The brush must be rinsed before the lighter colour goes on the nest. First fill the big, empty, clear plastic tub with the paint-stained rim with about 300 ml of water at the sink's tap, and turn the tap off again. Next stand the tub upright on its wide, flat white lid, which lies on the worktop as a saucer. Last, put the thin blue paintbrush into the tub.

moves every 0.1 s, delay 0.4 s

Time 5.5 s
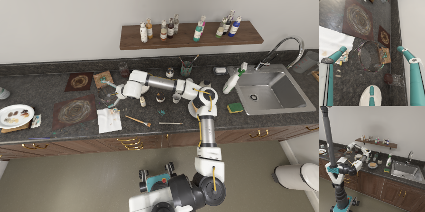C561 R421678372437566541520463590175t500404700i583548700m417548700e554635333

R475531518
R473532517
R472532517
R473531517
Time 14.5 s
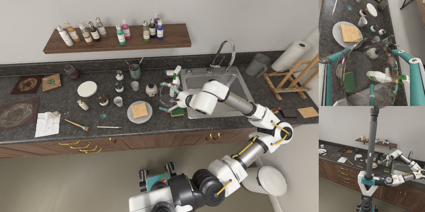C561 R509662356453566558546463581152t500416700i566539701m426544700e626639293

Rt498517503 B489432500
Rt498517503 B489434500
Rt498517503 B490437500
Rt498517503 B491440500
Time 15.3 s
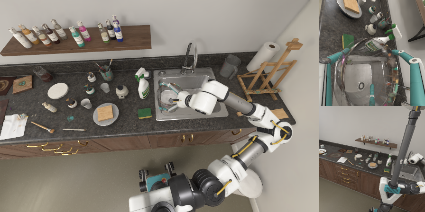C561 R508662356453566558546463581152t500416700i566539701m426544700e624639294

Rt498517503i493495501 B493459500
Rt498517503m519481504 B494463500
Rt498517503 B495468500
Rt498517503 B496472500
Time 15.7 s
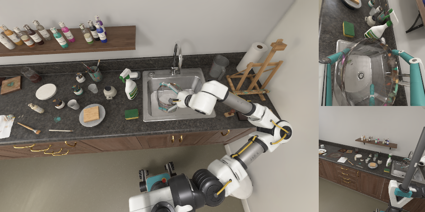C561 R508661356453566558546463581152t500416700i566539701m426544700e623639294

Rt498517503 B496477500
Rt498517503 B497482500
Rt498517503 B498487500
Rt498517503 B499492500
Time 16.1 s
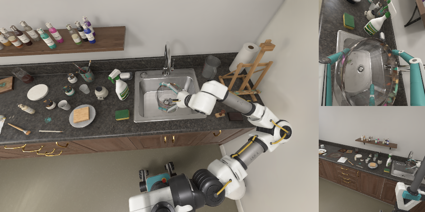C561 R508661356452566558546463581152t500416700i566539701m426544700e623639294

Rt498517503
Rt498517503
Rt498517503
Rt498517503
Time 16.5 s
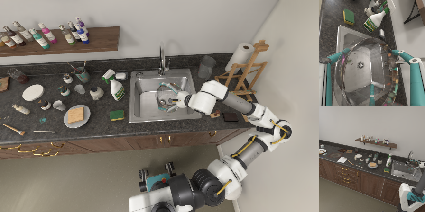C561 R507662356452566558546463581152t500416700i566539701m426544700e623639294

Rt498517503
Rt498517503
Rt498517503
Rt498517503
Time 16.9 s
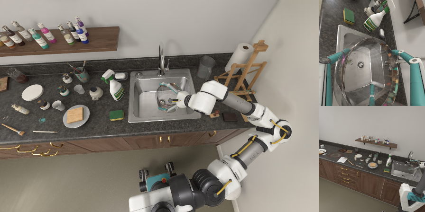C561 R508661356453566558546463581152t500416700i566539701m426544700e623639294

Rt498517503
Rt498517503
Rt498517503i494494501
Rt498517503
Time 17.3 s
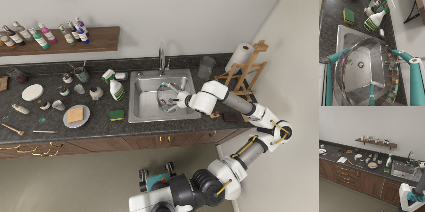C561 R508662356453566558546463581152t500416700i566539701m426544700e624639294

Rt498517503
R499500500t498517503m518481504
R498505504500501500500t498517503
R496512510500502500500t498517503
R493522519500503500500t498517503
R491531527500504500500t498517503
R489538533500505500500t498517503
R488543537500506500500t498517503
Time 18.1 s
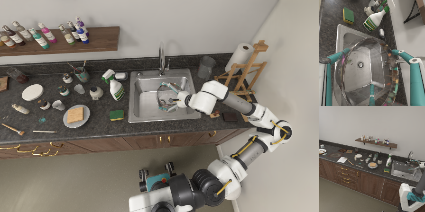C561 R508662357453566558546463580152t500416700i566539701m426544700e624639294

R488545539501506500500t498517503
R488547540501506500500t498517503e486511519
R490547540501505500500t498517503e485511518
R491547539500504500500t498517503
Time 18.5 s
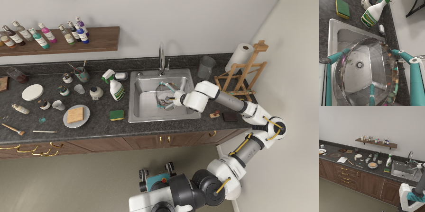C561 R506673366455567560550463578152t500416700i566539701m426544700e622641298

R493547538t498517503
R495548537t498517503
R496548537t498517503i494495502
R497547537t498517503
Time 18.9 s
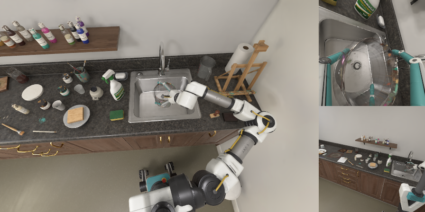C561 R503689380459566563555463575152t500416700i566539701m426544700e617644305

R497547537t498517503i494495501
R497547536t498517503e484517514
R497547533t498517503e483517514
R497546529t498517503e483517513
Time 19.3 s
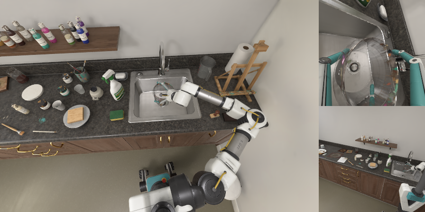C561 R501705393460567563556463574152t500416700i566539701m426544700e612650310

R498545523t498517503m518480504e485519511
R498544516t498517503e488518508
R499542508t498517503
R499539502t498517503
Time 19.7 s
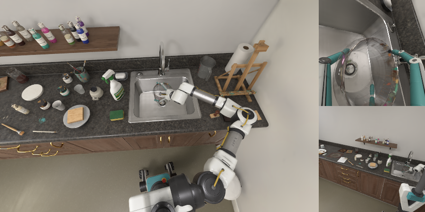C561 R501723406460567563556463574152t500416700i566539701m426544700e605657316

R500531499t498517503
R500523499t498517503
R499517499t498517503
R498512498t498517503
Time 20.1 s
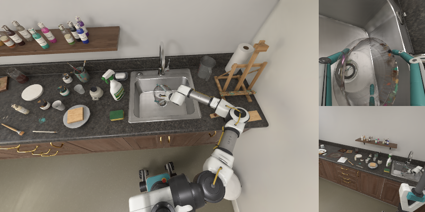C561 R500735410460567563556463574152t500416700i566539701m426544700e602661318

R499507498t498517503
Rt498517503
Rt498517503
Rt498517503
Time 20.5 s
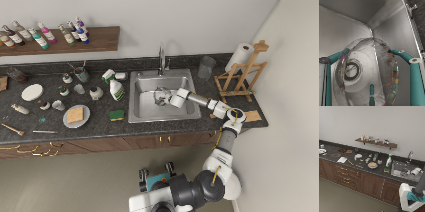C561 R500744410460566563556463574152t500416700i566539701m426544700e600665319

Rt498517503
Rt498515502i494496501m517484503
Rt499507501i497498500m507492502
Rt500499500i501500500m499500500
R500500499i501500500
Rt500498500i501501500m498500500
Rt500498500i501501500m498500500
Rt500497500i503502500m496501500
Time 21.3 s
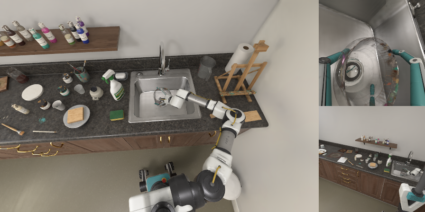C561 R501745410460567563556463574153t500415699i567539700m426545699e600666319

Rt500491500i512507500m493503500
Ri513507499
hold
hold
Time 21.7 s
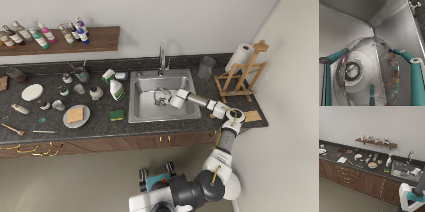C561 R501745410460567563556463574159t500412699i570541700m423545699e600666319

hold
hold
hold
hold
hold
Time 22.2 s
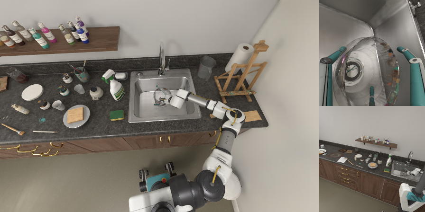C561 R501745410460566563556463574175t500404699i583548699m417548699e600666319

hold
R501495496
R503490492
R508481484
R512472477
R517464470
R519459466
R520458464
R519459466
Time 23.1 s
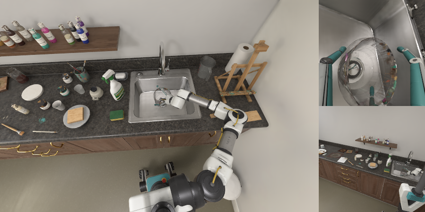C561 R502742407460566563556463574175t500404699i583548699m417548699e602665317

R516466471
R511474478500500499500
R506484486
R502491492
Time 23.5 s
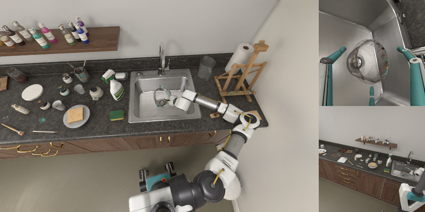C561 R509729397460566564556463574175t500404699i583548699m417548699e612661310

hold
hold
hold
R501494504t500502500i499499500m502499500e501496499
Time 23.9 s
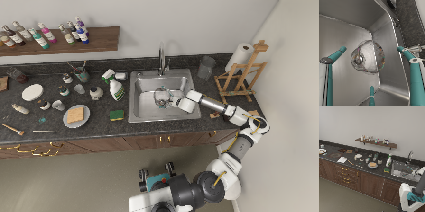C561 R512722391461566564556462574175t500404699i583548699m417548699e618657304

R504487510501500501500t500508500i494497500m506496500e502494498
R508477520501499501500t500513500i489494500m511494500
R511470527502498501500t500513500i490494500m510494500
R514462534502498501500t500513500i490494500m510494500
R515459537502498502500t500513500i490494500m510494500
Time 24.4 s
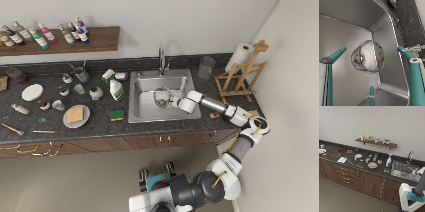C561 R513721391461567563556462574175t500404699i583548699m417548699e618657303

R516457538503498502500t500513500i490494500m510494500
R516458538t500513500i490494500m510494500
R516457538503498501500t500513500i490494500m511494500
R515457538503498502500t500513500i490494500m511494500
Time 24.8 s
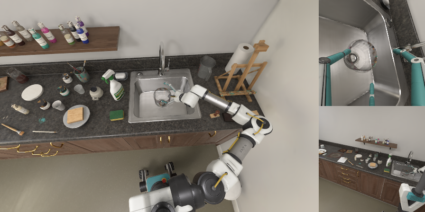C561 R516713398459565564555462574147t500421699i570540700m430540699e619654303

R516457539503498502500t500513500i490494500m511494500
R516457539503498502500t500513500i490494500m511494500
R515458538t500512500i490494500m510494500
R513458538503498501500t500512500i490494500m510494500e484494515
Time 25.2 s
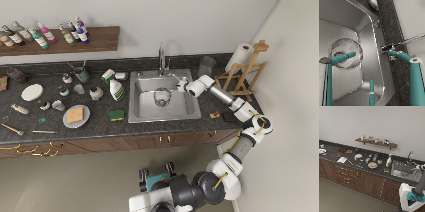C561 R521699411457563564554461574115t500439699i556532700m444533699e618652304

R509461538t500512500i489494500m510494500e479493519
R503463538503499501500t500512500i489494500m510494500e475493522
R494469538502499501500t500512500i489494500m510494500e469495525
R485475537502499501500t500512500i489494500m510494500
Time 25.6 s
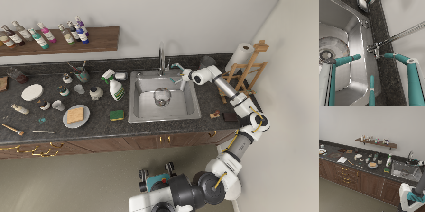C561 R526685425454561565553461575083t500456699i544525700m458525699e614651307

R477482533t500511500i489494500m510494500
R471488529t500504500i489494500m510494500
R468492525t500504500i495497500m509494500
R467495523i495497500m504497500
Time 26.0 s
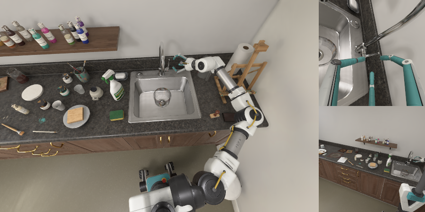C561 R528674438452559565552460575052t500471699i530517700m470518699e607648314

R468501520t500501500
R472508517t500506498i490494497m508496497
R480517512t500501500i499499500m502499500
R489522506t500504499i495497498m505497498
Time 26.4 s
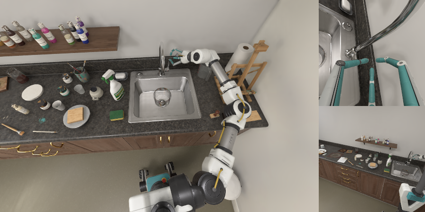C561 R520669449451558565552459575027t500481699i518510700m483510699e594647323

R496523501t500498501i503502501m497502501
R499522498t500498501m498501501
R500514498
Rm499501501
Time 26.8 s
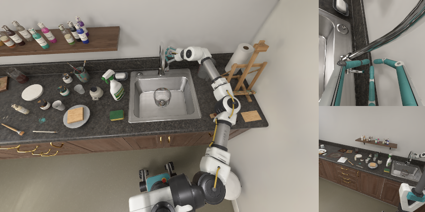C561 R512672455451558565552459575013t500486698i511506698m489506698e584647328

hold
hold
hold
hold
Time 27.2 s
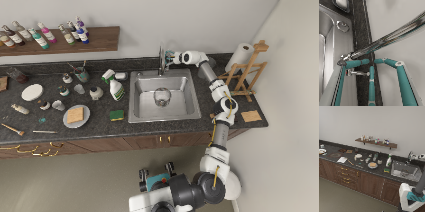C561 R511680456451558565552459575019t500484700i513508699m486508699e584651328

R499498492
R500497486
R501497479
R501498476
R501500475
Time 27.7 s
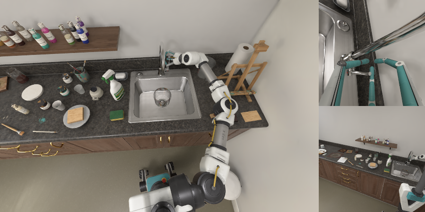C561 R511680456451558566552459575019t500484700i513508699m486508700e584651328

R500502474m501495499
R500502473m503491498
R500502474m504489497e517499490
R499502481m504488497e512499492
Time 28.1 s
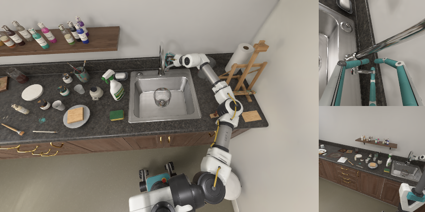C561 R511680449451557566552458574024t500484700i513508699m485517701e591651324

Rm502482497
Rm501481497
Rm501480496
R498500495m503482496
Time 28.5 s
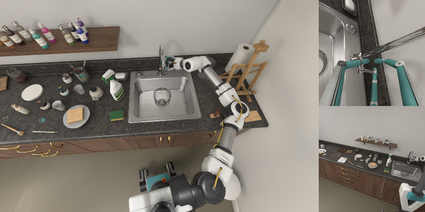C561 R512681443451557566552458575024t500484700i513508699m486520701e595650321

Rm503481496
Rm502480496
Rm502480496
R497497497m502480496
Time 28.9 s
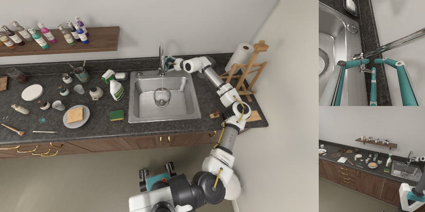C561 R512681442451557566552458575022t500484700i513508699m486515700e597649321

R496492501m502480496
R496484499m502481495
R496475491m504482495
R497474479m506486496
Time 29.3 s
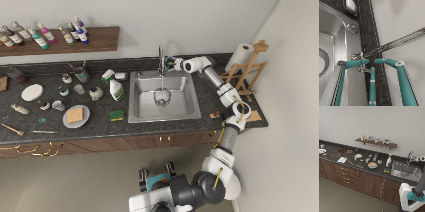C561 R512681443451557566552458575021t500484700i513508699m486511700e597649321

R499485467m506488496
R500503466m503491498
R501520480m499511503
R499527494m497515504
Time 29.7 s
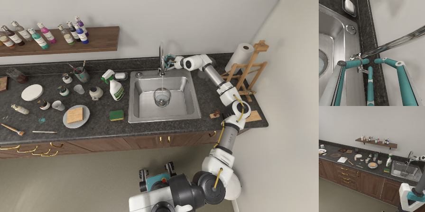C561 R512676442451557566552458575020t500484700i513508699m483504699e596648321

R499527504m497513503
R498520506
hold
R499504501
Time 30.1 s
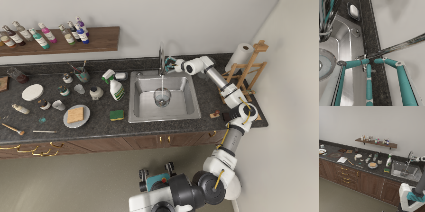C561 R512677435451557566552459575016t500484700i513508699m488499697e602647318

hold
hold
hold
hold
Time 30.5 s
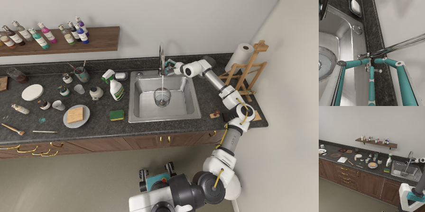C561 R512684436451558565552459575019t500484700i513508699m486508699e602650318

hold
hold
hold
hold
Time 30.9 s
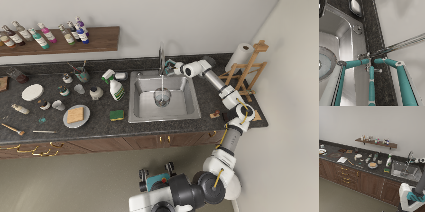C561 R512684437451558566552459575019t500484700i513508699m486508699e601650318

hold
hold
hold
hold
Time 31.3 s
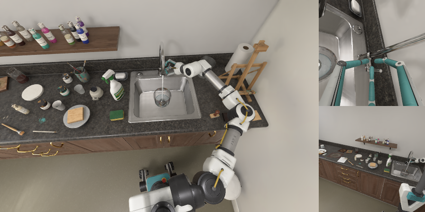C561 R512684437451558566552459575019t500484700i513508699m486508699e601650318

hold
hold
hold
hold
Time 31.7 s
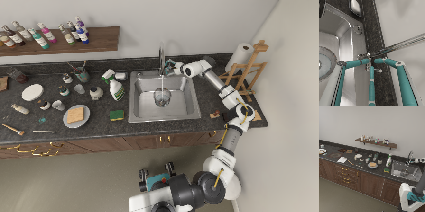C561 R512684437451558566552459575019t500484700i513508699m486508699e601650318

hold
hold
hold
hold
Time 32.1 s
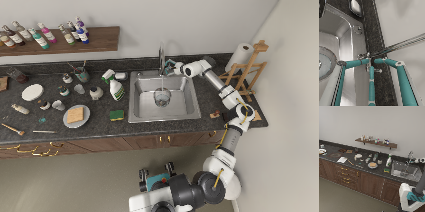C561 R512684437451558566552459575019t500484700i513508699m486508699e601650318

hold
hold
hold
hold
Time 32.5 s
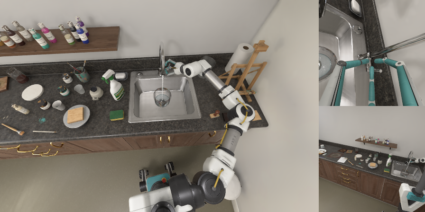C561 R512684437451558566552459575019t500484700i513508699m486508699e601650318

hold
hold
hold
hold
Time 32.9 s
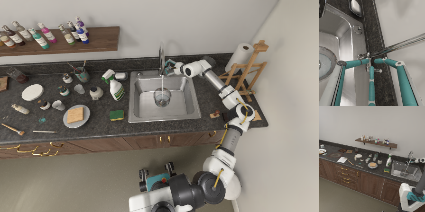C561 R512684437451558566552459575019t500484700i513508699m486508699e601650318

hold
hold
hold
hold
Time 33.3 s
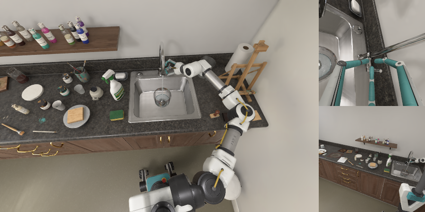C561 R512684437451558566552459575019t500484700i513508699m486508699e601650318

hold
hold
hold
hold
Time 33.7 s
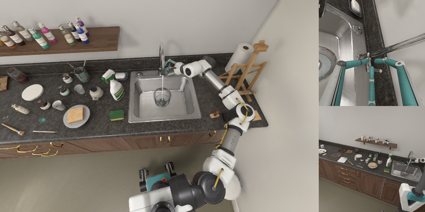C561 R512684437451558566552459575019t500484700i513508699m486508699e601650318

hold
hold
hold
hold
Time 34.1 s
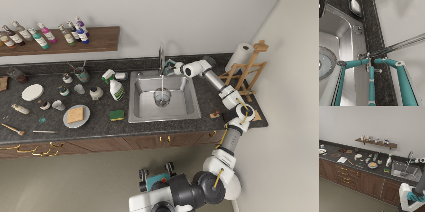C561 R512684437451558566552459575019t500484700i513508699m486508699e601650318

hold
hold
hold
hold
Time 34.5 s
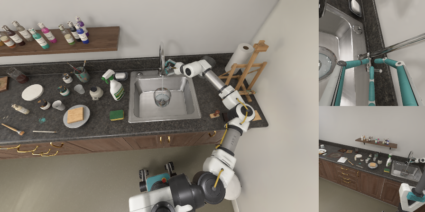C561 R512684437451558566552459575019t500484700i513508699m486508699e601650318

hold
hold
R499498499
R499496503
